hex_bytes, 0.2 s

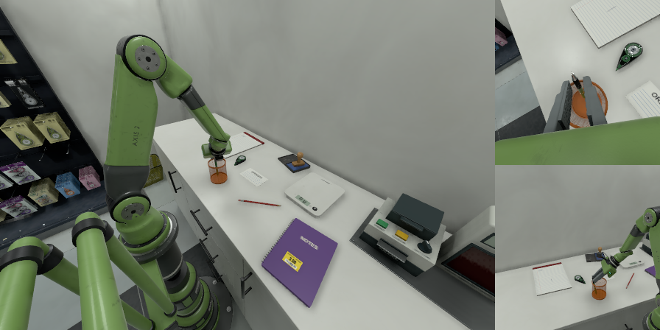R -149 413 636, -25 72 65, 93 0 36, 21. Camera 1402, 0 59 81, 100 0 0

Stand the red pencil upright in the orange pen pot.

815801787800800800CCF
